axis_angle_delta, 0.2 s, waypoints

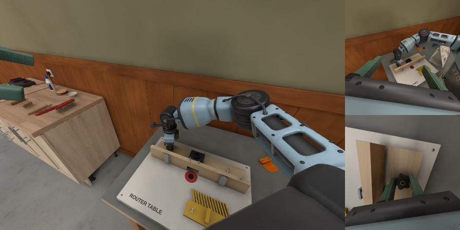R 545 -176 57, 0 1 -100, 92 -38 0, 37. L 402 141 526, 25 -88 -40, -96 -17 -21, 110. Base. Camera 105 -30 593, 77 -28 -58, -34 -94 0

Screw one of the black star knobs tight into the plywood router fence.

right position: -0.3 -0.3 0.0; rotation: -0.01 0.02 -1.00 29.1; gripper: 3.3
left position: -0.1 -0.1 0.0; rotation: 0.47 -0.88 0.02 0.1
base: 0.0 0.0 0.0
